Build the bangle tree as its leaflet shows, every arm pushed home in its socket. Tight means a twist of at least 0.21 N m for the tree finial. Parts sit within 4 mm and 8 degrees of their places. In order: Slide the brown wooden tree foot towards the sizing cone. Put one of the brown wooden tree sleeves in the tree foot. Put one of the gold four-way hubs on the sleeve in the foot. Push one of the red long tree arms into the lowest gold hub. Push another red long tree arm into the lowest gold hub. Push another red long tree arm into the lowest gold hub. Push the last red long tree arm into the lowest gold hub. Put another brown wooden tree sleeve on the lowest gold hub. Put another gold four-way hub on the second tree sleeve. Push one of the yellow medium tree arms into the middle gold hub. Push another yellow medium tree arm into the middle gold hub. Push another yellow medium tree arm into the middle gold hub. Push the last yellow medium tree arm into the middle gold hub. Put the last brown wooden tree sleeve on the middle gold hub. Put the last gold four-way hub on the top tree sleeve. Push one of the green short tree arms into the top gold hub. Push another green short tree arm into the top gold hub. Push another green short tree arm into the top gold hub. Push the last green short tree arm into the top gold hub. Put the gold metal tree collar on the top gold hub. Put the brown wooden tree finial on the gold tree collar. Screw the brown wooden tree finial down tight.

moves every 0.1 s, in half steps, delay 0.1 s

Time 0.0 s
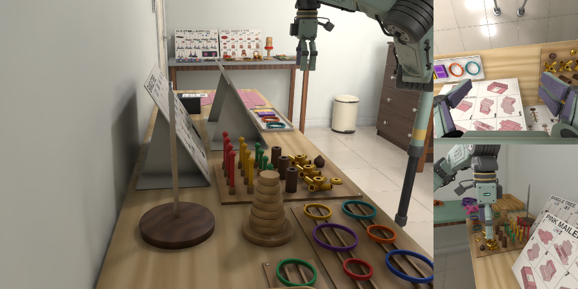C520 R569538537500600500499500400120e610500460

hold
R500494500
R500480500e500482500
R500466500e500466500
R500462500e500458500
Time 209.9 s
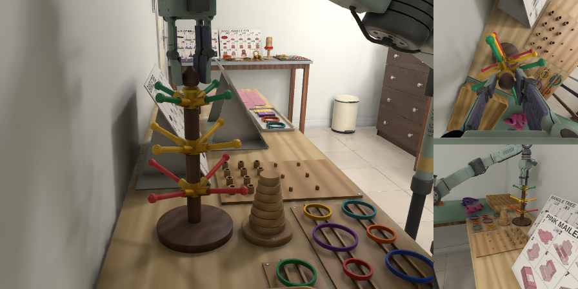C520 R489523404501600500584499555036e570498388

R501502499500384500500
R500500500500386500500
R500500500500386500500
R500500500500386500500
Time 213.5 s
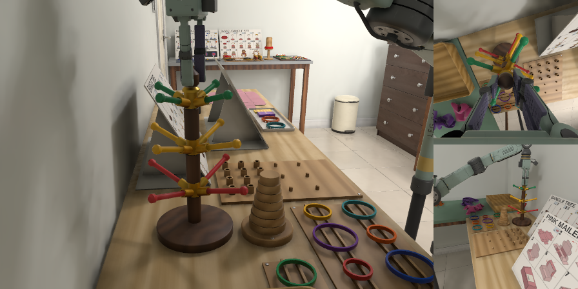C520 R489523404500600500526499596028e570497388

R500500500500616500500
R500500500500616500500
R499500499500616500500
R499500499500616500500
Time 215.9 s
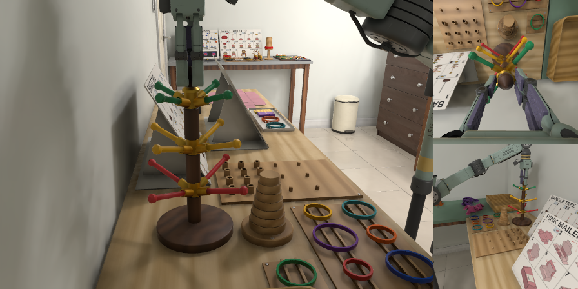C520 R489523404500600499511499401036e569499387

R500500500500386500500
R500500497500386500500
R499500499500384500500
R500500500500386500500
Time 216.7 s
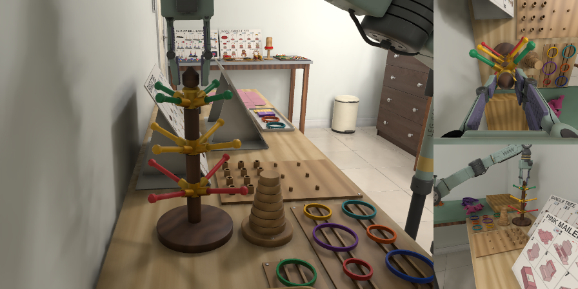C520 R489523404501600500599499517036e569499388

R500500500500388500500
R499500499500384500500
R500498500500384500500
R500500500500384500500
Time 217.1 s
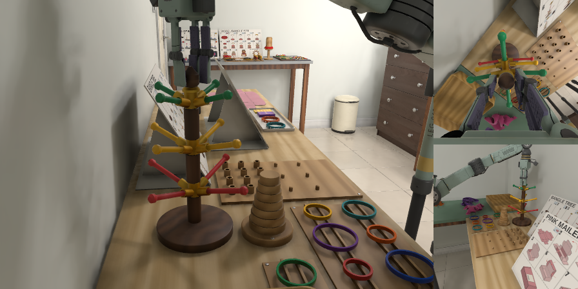C520 R489523404501600500556499583036e570498388

R501500499500386500500
R501500499500386500500
R500500500500386500500
R500500500500386500500
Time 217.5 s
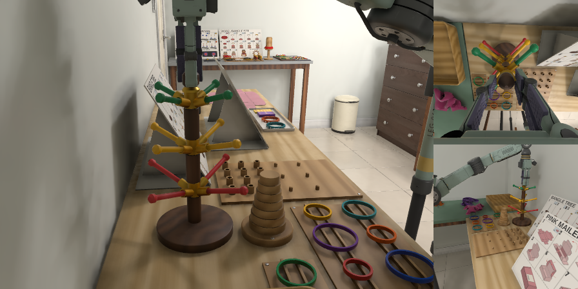C520 R489523404500600501478499597036e571497387

R501500501500386500500
R501500501500386500500
R500500500500386500500
R500500500500386500500
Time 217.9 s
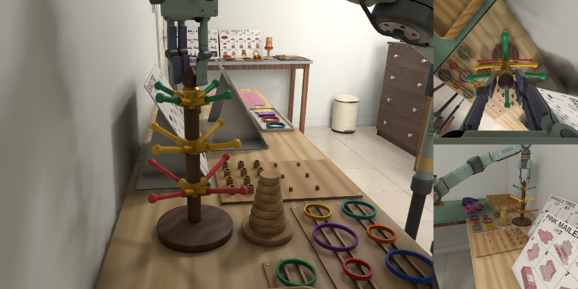C520 R489523404500600500414499551036e572495387

R500500500500386500500
R500500500500384500500
R500500500500394500500
R500500500500430500500
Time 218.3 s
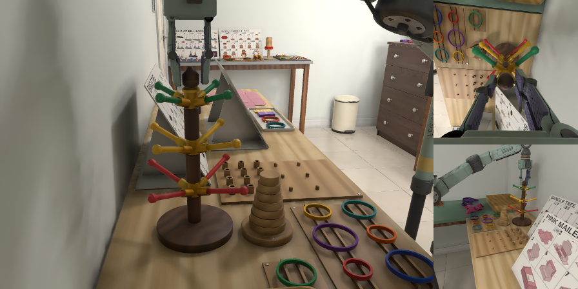C520 R489523404499600500404499472036e573493387

hold
hold
R500500500500500500464
hold
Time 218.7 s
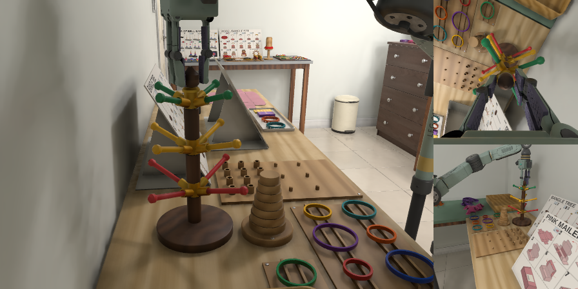C520 R489523404499600500412499453036e573492387

hold
hold
hold
hold
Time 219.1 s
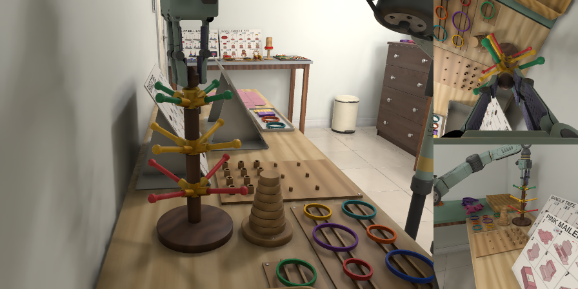C520 R489523404499600500412499453029e573492387

R500500500500508500500
R500500500500546500500
R500500500500588500500
R500500500500610500500
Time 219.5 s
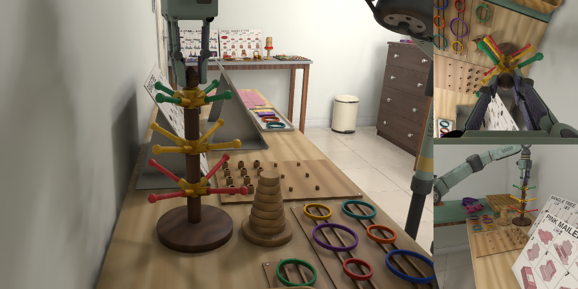C520 R489523404500600500407500464028e573493387

R500500500500614500500
R500500500500616500500
R500500500500616500500
R500500500500616500500
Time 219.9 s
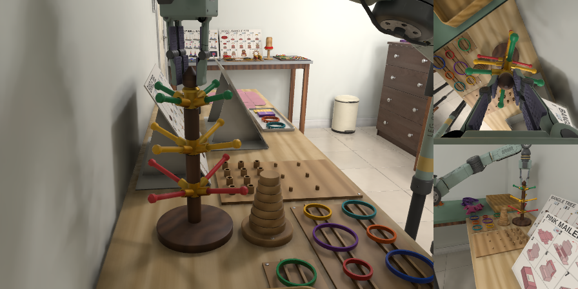C520 R489523404500600500413500550028e572494387

R500500500500616500500
R500500500500614500500
R500500500501614499500
R500500500501614499500
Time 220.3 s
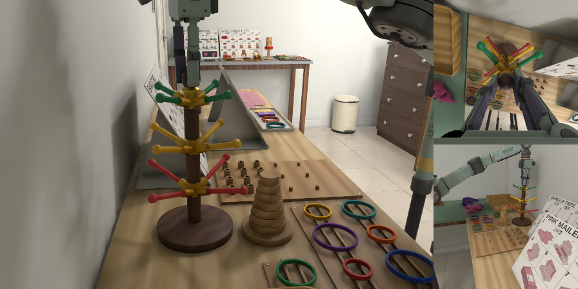C520 R489523404500600500477500597028e571496387

R500500500500616500500
R500500500500614500500
R500500500500616500500
R500500500501616499500
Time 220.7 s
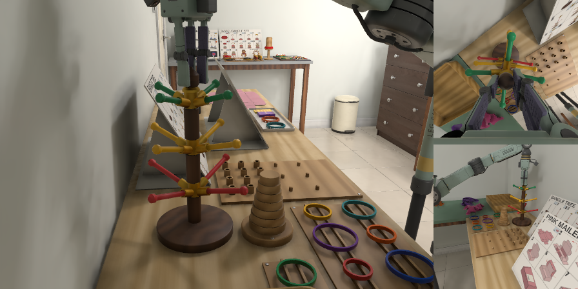C520 R489523404501600500555500583028e570497387

R500500500501616499500
R500500500501616499500
R500500500501616499500
R500500500500614500500
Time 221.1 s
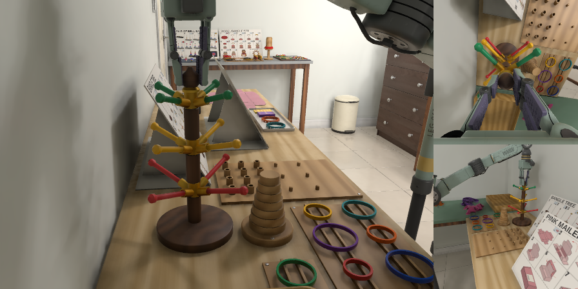C520 R489523404501600500599499517028e570498388

R500500500500616500500
R500500500500614500500
R500500500500616500500
R500500500500616500500
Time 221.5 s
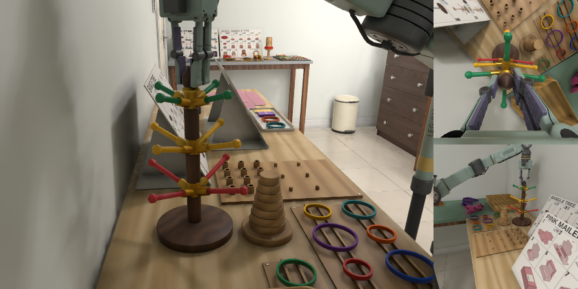C520 R489523405500600499580499440028e569499387

R500500500500616500500
R500500500500614500500
R500500500500606500500
R500500500500570500500
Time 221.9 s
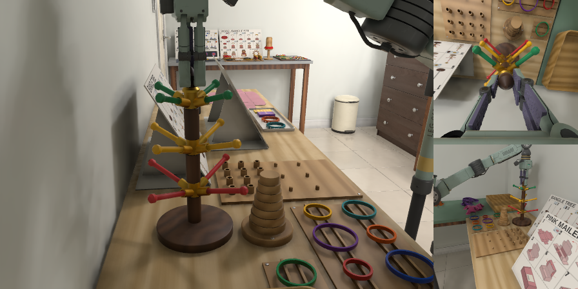C520 R489524405500600499511499401028e569500387

hold
hold
hold
R500500500500500500510
R500500500500500500508
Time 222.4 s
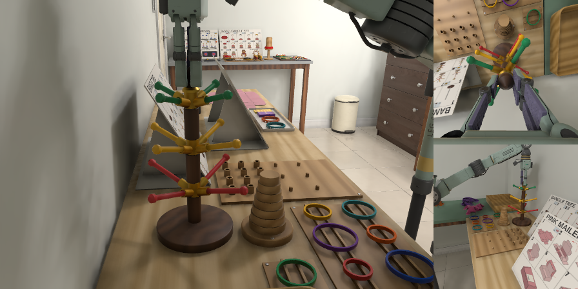C520 R489524405500600499490499401028e569500386

hold
hold
R500500500500476500500
R500500500500432500500
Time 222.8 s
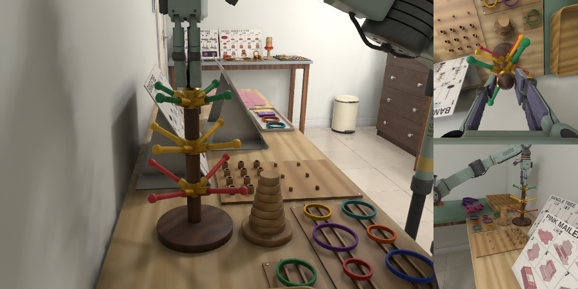C520 R489524405500600499490499401036e569500386

R499500499500400500500
R499500499500386500500
R500500500500384500500
R500500500500386500500
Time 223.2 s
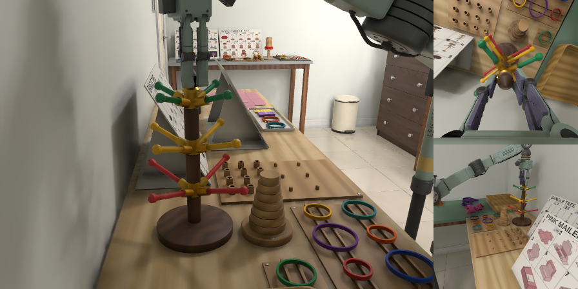C520 R489524404500600499548499412036e569499387

R500500500500386500500
R500500500500386500500
R500498500500384500500e497502503
R499498499500384500500
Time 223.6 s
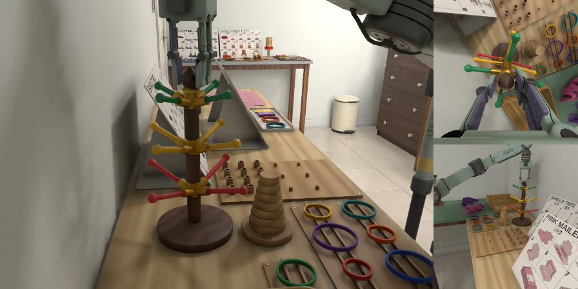C520 R489524404501600499597499475036e570498387

R500500500500386500500
R500500500500384500500
R501500499500386500500
R501500499500386500500
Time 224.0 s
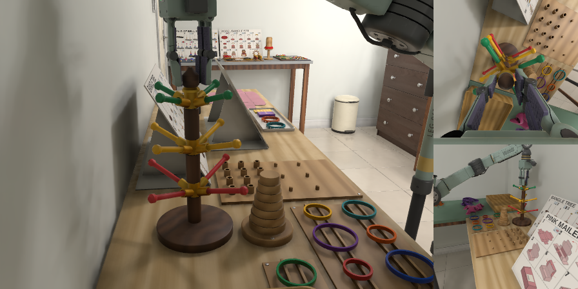C520 R489523404501600500584499554036e570498388

R500500500500386500500
R500500500500384500500
R500500500500386500500
R500500500500386500500
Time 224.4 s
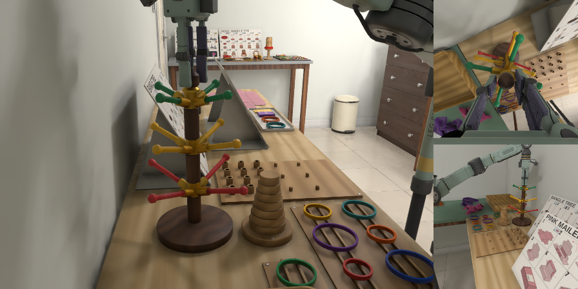C520 R489523404501600500519499598036e570497387

R500500500500384500500
R500500500500386500500
R500500500500386500500
R500500500500384500500
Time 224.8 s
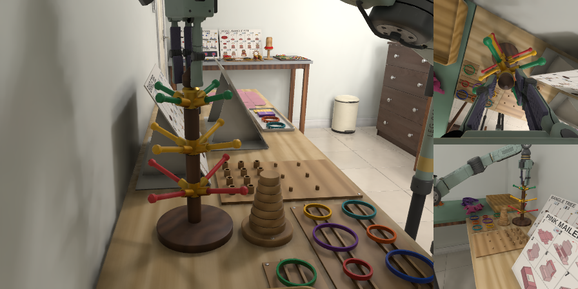C520 R489523404500600501442500581036e571496387

R501500501500384500500
R501500501500388500500
R500500500500386500500
R500500500500386500500
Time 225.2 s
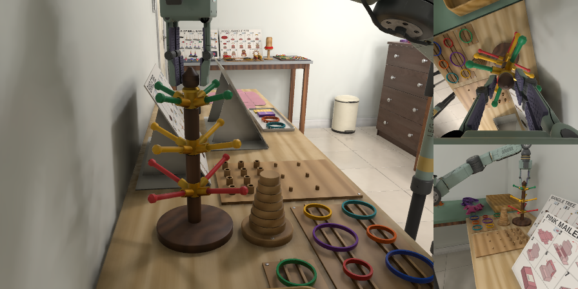C520 R489524404500600500401500512036e572494387

R500500500500410500500
R500500500500454500500
hold
hold
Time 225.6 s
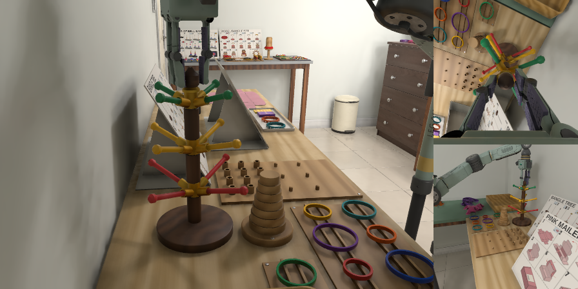C520 R489524404499600500411499455036e573492387

R500500500500500500464
hold
hold
hold
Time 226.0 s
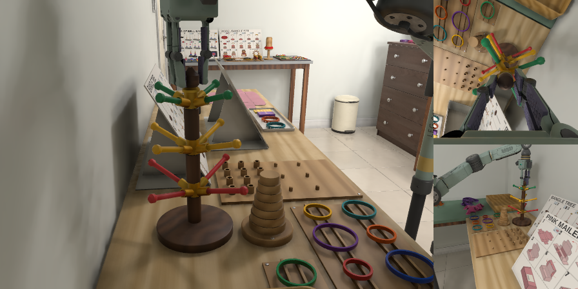C520 R489524404499600500412499453031e573492387

hold
hold
R500500500500526500500
R500500500500568500500
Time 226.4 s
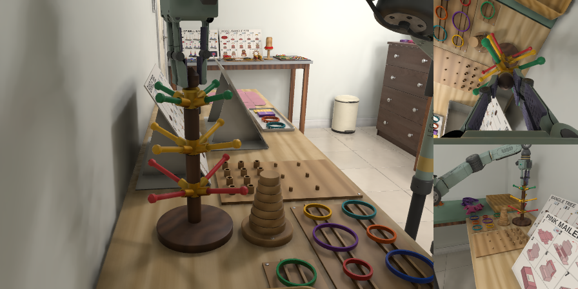C520 R489524404500600500412500453028e573493387

R500500500500600500500
R500500500500614500500
R500500500500614500500
R500500500500616500500
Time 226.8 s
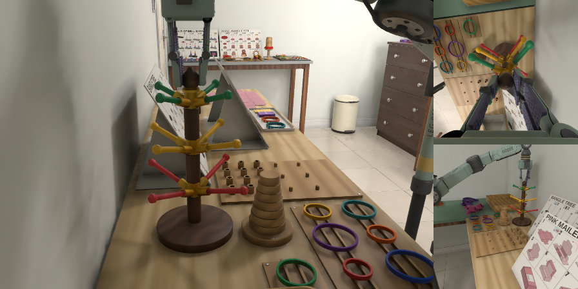C520 R489524404500600500401500512028e572494387

R500500500500616500500
R500500500501614499500
R500500500501614499500
R500500500500614500500
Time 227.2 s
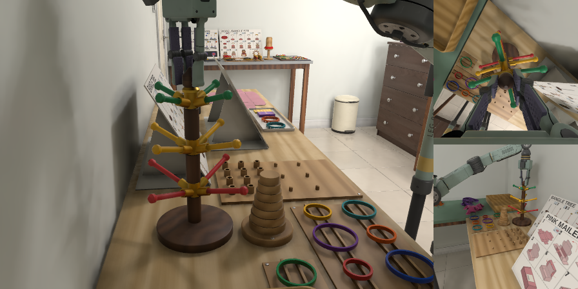C520 R489524404500600500441500581028e571496387

R500500500501614501500
R500500500501618501500
R500500500501616499500
R501500499500616500500
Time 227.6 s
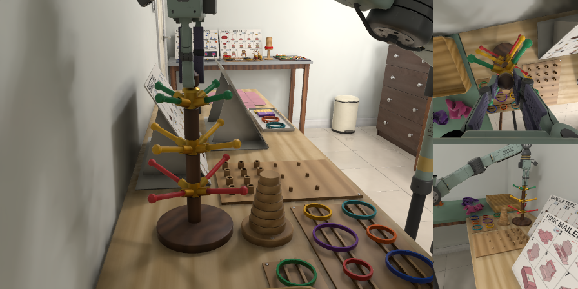C520 R489524404500600501517499598028e571497387

R500500500500616500500
R500500500500618500500
R499500501500618500500
R500500500501618499500
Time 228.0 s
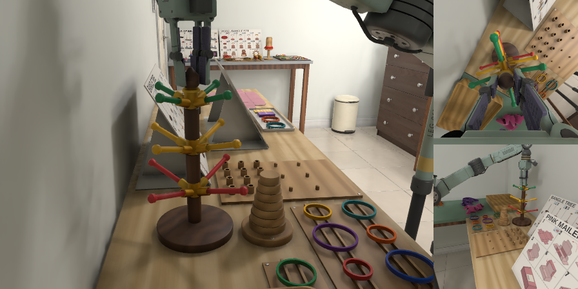C520 R489524404501600500583500555029e570498388

R500500497500614500500
R500500500500616500500
R500500500500616500500
R500502500501618499500
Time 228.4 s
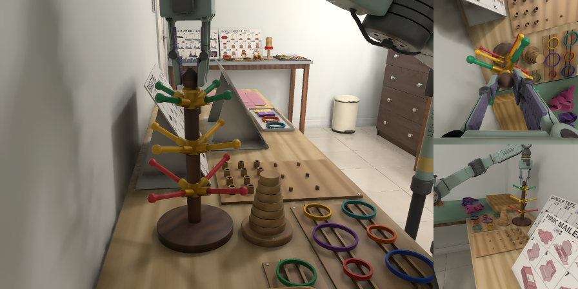C520 R489523404500600499597499477029e570499387

R500502500500618500500
R500502500500618500500
R500502500500616500500
R499502499500616500500
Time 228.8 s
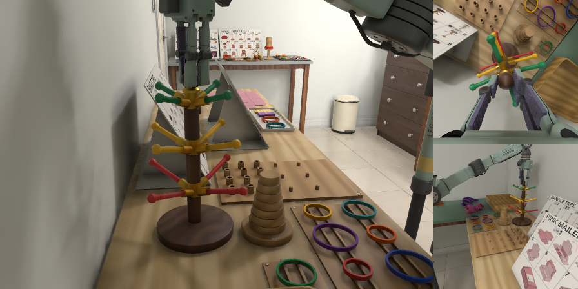C520 R489523404500600499558499419029e569499387

R500502500500592500500
R500500500500550500500
hold
hold
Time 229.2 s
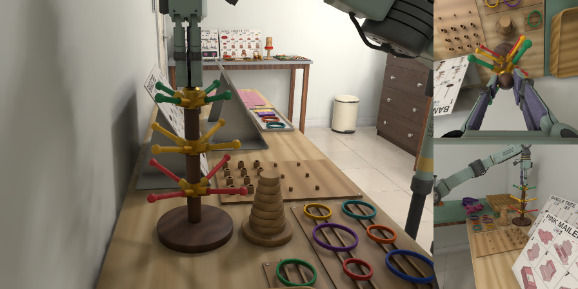C520 R489523404500600500491500400029e569500387

hold
R499500501500502500512
hold
hold
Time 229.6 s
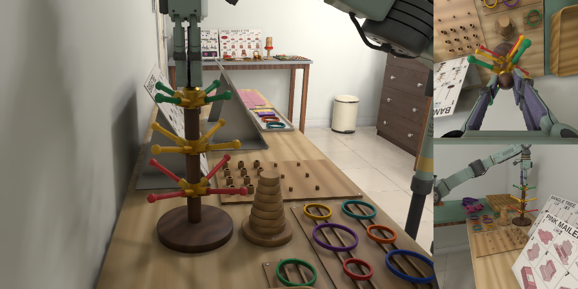C520 R489523404500600500490500401028e569500387

hold
hold
hold
R499492499500500500506
R500476500
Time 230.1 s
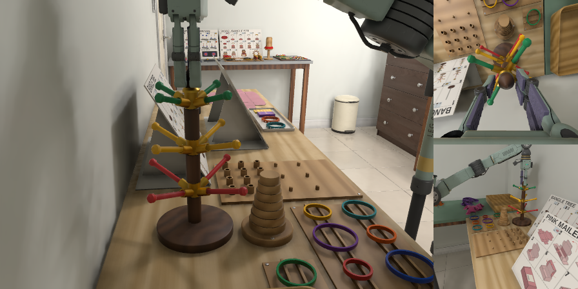C520 R489523405500600500489500401041e569500387

R507458502500498500540
R520444504497494500540e516454515
R542448507499488501540e537450485
R572468510500480500500e559464443
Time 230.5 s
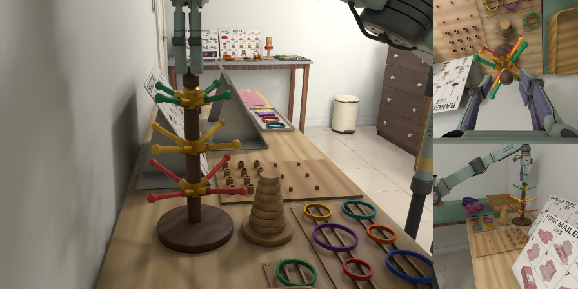C520 R491516405500600499491499400058e570495390

R593492512501476499500e567484419
R601498513501472499500e570488419
R600500514501474499500
R597500514501474499500
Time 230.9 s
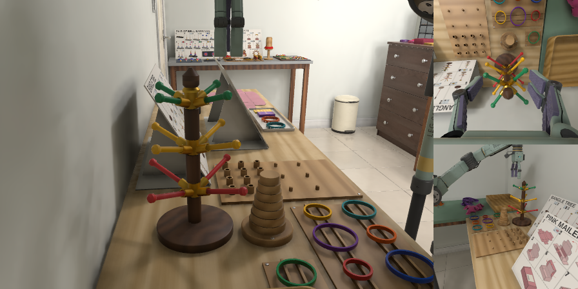C520 R507512407499600499507499400090e583489376

R580500513501478499500
R560500510501484499500
R538500506500490497500
R518500502
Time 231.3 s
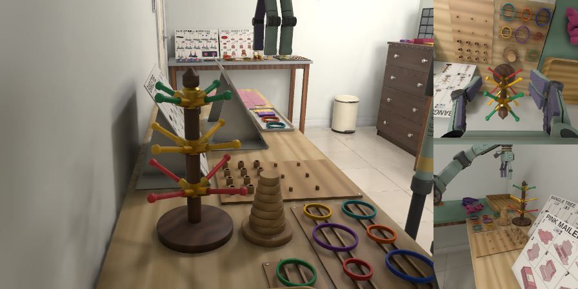C520 R524512410499600499522499402090e595487367

hold
R499500501501500499500
hold
R500500500
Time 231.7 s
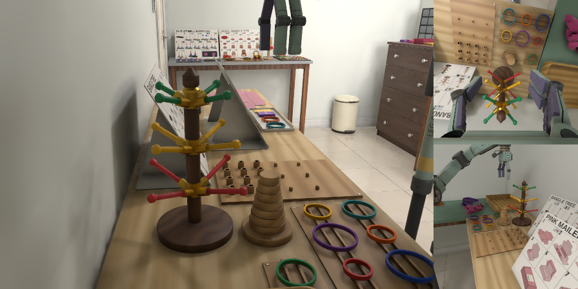C520 R526512410500600499524499403090e596487366

hold
hold
hold
hold
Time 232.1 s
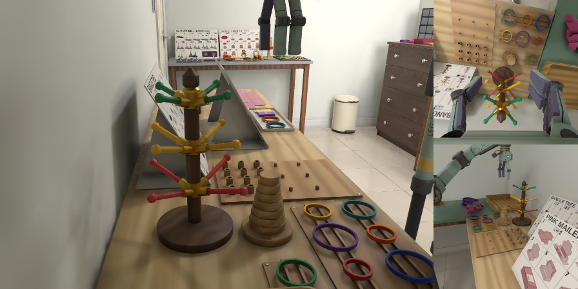C520 R526512410500600499524499403090e596487366

hold
hold
hold
hold
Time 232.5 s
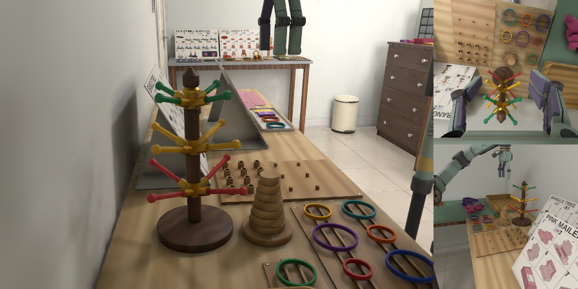C520 R526512410500600499524499403090e596487366

done
